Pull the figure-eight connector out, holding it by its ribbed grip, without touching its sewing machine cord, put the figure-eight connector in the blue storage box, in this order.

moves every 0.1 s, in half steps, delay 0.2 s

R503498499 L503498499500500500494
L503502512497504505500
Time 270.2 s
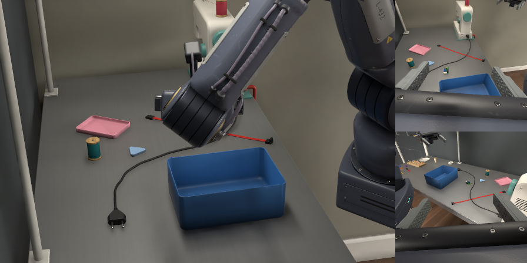C526 R567611638434524429426496567110e650546639 L497612511504532595600504495110e544535475

L507508532493512510487
L511512553487522518500
L513516568485528524481
L515518577484532530500
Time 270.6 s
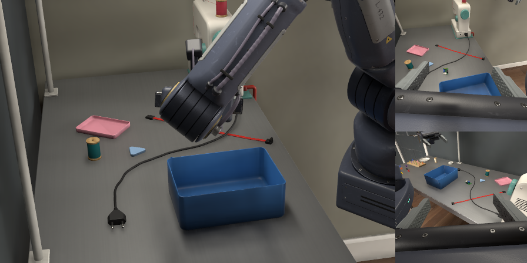C526 R567611637434524429426496567110e650546638 L498613514506534594599507491110e544535476

L515522582483536532475
L518522585481538535500
L518522581481538535490
L517520578483538536500
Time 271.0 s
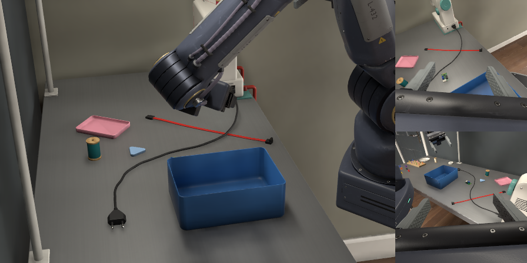C526 R567611638434524429426496567110e650546638 L501618532520549585590525464085e544534479

L515522577484540539494
L515522573487538538500
L516520571489538539493
L515520568491538538500
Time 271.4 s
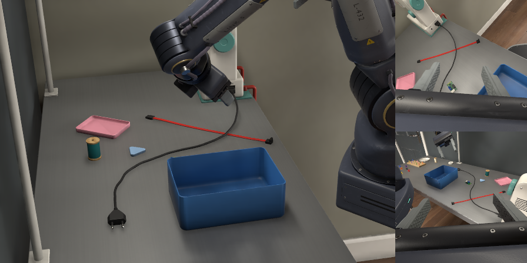C526 R567611638434524429426496567110e650546638 L504623548527565571567541438073e543534481

L514520570491540538494
R501500498 L514520570493540539500
L514518566495538540494
L514518566495540540500
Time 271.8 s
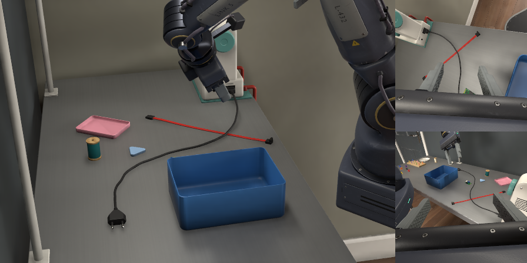C526 R567611638434524429426496568110e650546638 L507627563527576559534550420060e538535485

L514518566498540539494
L512520565498540537500
L514520566500540538500
L512520565502540538500
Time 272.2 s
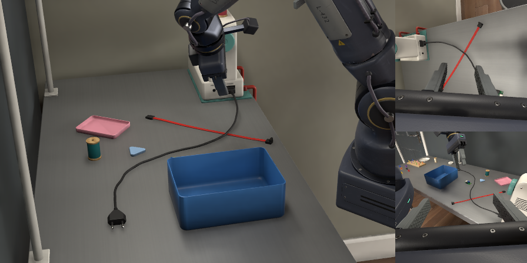C526 R567611638434524429426496567110e650546638 L509631577520584550496552415048e532537492

L514520566502540538500
L513520568504542539500
L513520568505542537497
L511522567506540536500
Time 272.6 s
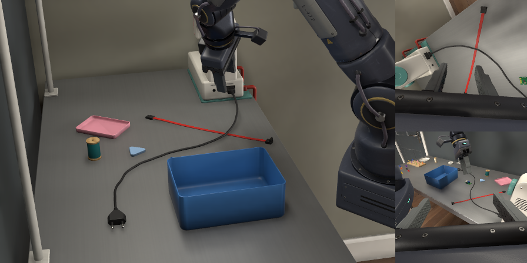C526 R567611638434524429426496568110e650546638 L511635589512588546462547420048e528539502

R501498498 L512522569507542536497
L512524569507542536500
L511526571507542536500
L510530573509540537500
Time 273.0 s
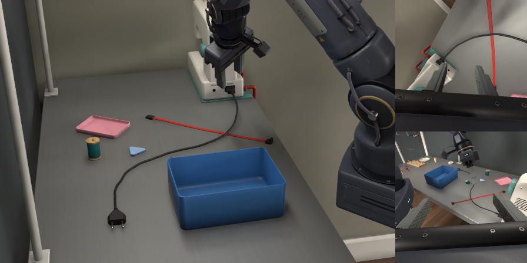C526 R567611638434524429426496568110e650546638 L514641606502588548426534442045e525541514

L509532575510540535500
L507532571507536532500
L503534565505530527500
L501532555505524522500
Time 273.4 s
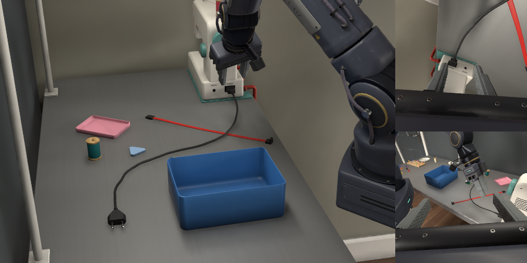C526 R567611638434524429426496568110e650546638 L516647619495585553408517465045e525545529

L498528543503516517500
L497516525501508512500
L498506510
hold
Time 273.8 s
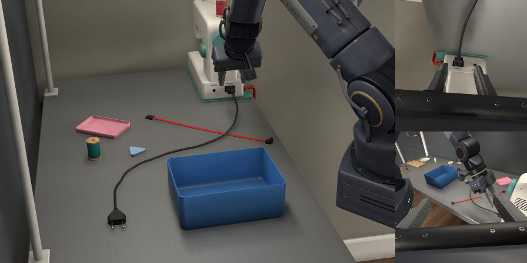C526 R567611638434524429426496568110e650546638 L516654632491582557401501483045e527551542

L499498497500500500500
hold
hold
L502506505
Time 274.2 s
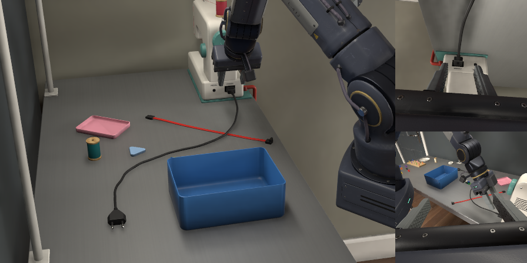C526 R567611638434524429426496567110e650546638 L516654633491582556401500484045e528551544

L503520517500498500500
L503532528
L502536529500498500497
L501534527
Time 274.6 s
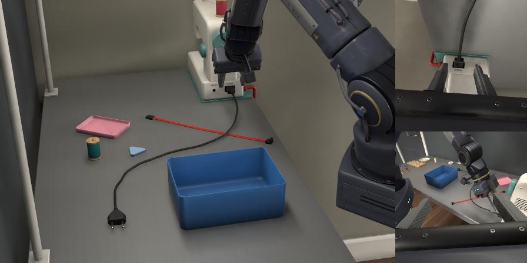C526 R567611638434524429426496567110e650546638 L516657636490582556401500483045e528553546

L501528522502500501491
L498522514
L498514508500500500500
L498508504
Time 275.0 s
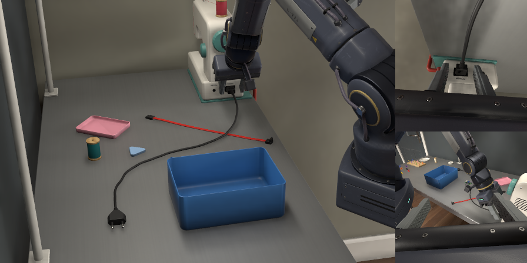C526 R567611638434524429426496567110e650546638 L516664641490582556401500483036e529559554

hold
hold
L499498497500500500464
hold
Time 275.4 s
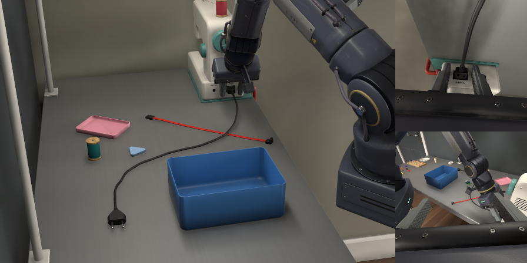C526 R567611638434524429426496567110e650546638 L516666643490582556401500483036e528561556

L501498498
hold
hold
hold
hold
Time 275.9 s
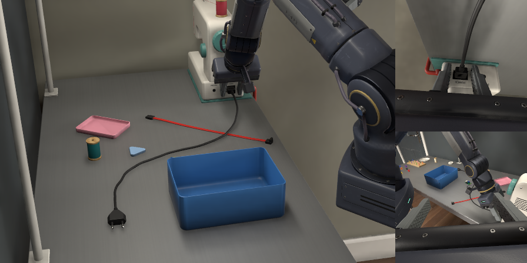C526 R567611638434524429426496567110e650546638 L516666643490582556401500483026e528561556

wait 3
L500496496
L501496494
hold
hold
L503496484
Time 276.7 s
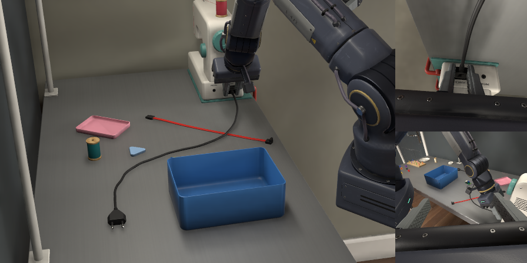C526 R567611638434524429426496567110e650546638 L516666643490582556401500483019e528561555

L505496474
L507496461
L510496450
L512498441
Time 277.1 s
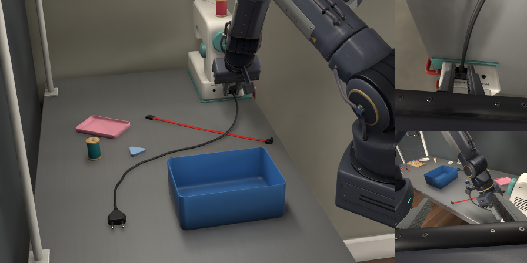C526 R567612638434524429426496568110e650546638 L516666642490581557401500483019e529560555

L512498441
L507498461
L505502469
L503500479
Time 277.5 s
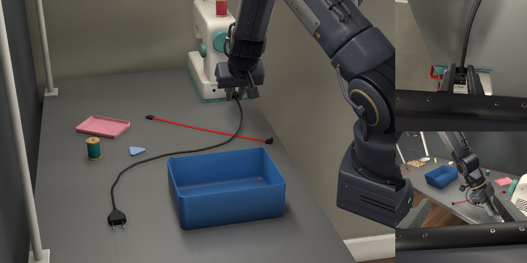C526 R567611637434524429426496567110e650546638 L518665633490582556402500483019e531555552

hold
hold
L501498498
L502496496
L502484490497508507500
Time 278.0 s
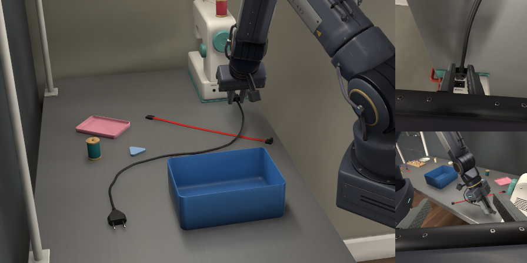C526 R567611638434524429426496567110e650546638 L518666629490582556401500483019e532553551

L502468481492516516500
L502450468488524525500
L503438455484528530500e520452452
L502426439479534532500e510450430
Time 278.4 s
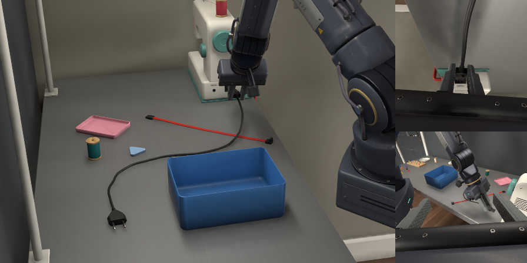C526 R567611638434524429426496567110e650546638 L518661627488583554401492490019e534551550

L500420425476534533500e505448412
L500418410473534529500e507450400
L501422399472532527500e512456393
L502430391473532525500e516464390
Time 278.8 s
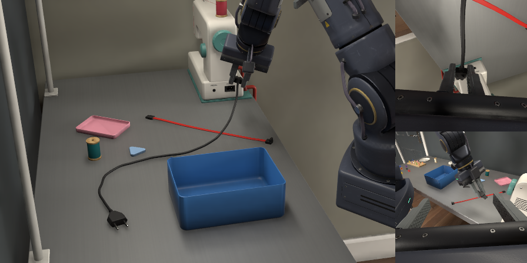C526 R567611638434524429426496567110e650546638 L519646614480587545406470516019e537540536

L502438386473530520500e523470394
L499448383474528519500
L500456377473528516500
L501466375473528512500
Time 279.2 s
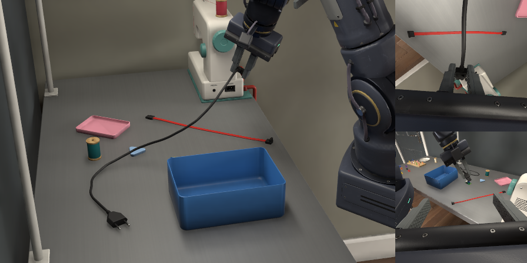C526 R567611638434524429426496567110e650546638 L519634595474590535417461539019e541531514

L502474371472528507500
L504488367471530502500
L507500366468532498500
L508520369468534492500
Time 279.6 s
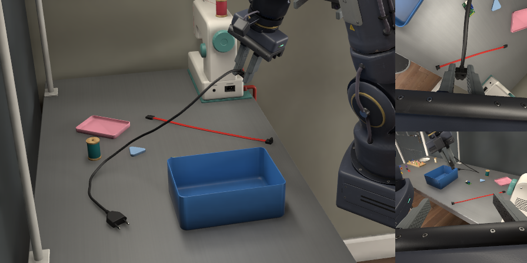C526 R567611638434524429426496567110e650546639 L518626567472593522432464564019e550528492

L508538378472536489500
L508558393475536486500
L508570416481532484500
L508572440485528484500
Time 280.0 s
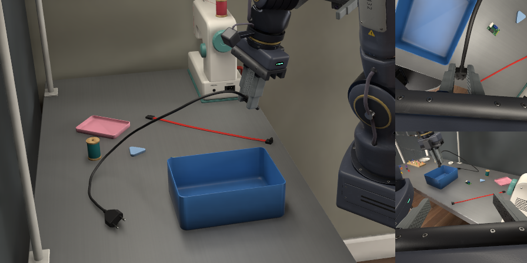C526 R567611638434524429426496567110e650546639 L519630544479597510448480583019e560528480

L507562461490522489500
L505538480494514493500
hold
hold
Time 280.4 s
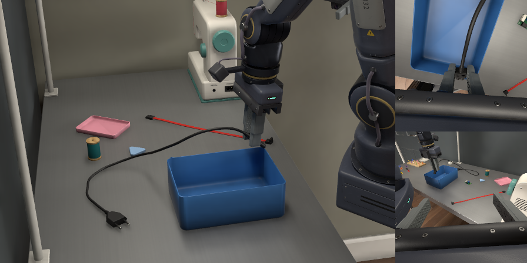C526 R567611638434524429426496568110e650546639 L521645530491600502466495594019e555528484

hold
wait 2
L500500500
hold
hold
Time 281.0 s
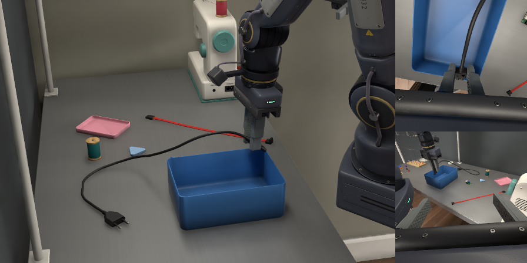C526 R567611638434524429426496567110e650546639 L521645530492600502467496594019e554528485

hold
L503526495
L503554488
L501572487
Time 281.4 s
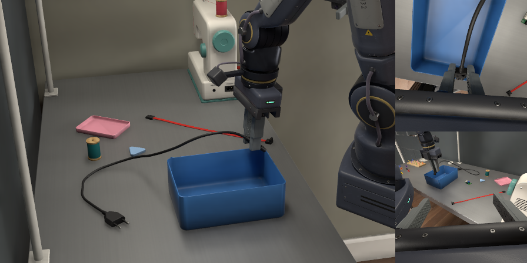C526 R567611638434524429426496567110e650546639 L521645530492600502466496594019e554528486

L501570489
L503562495
L503552497
L502536496
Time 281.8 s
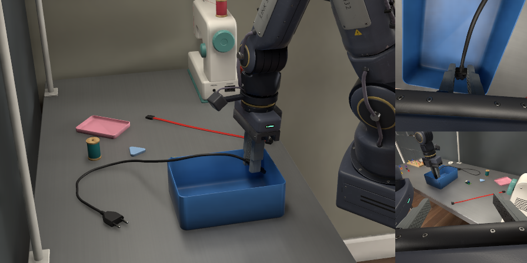C526 R567611638434524429426496568110e650546639 L521657529492600502466496594019e542531494

L502524496
hold
hold
hold
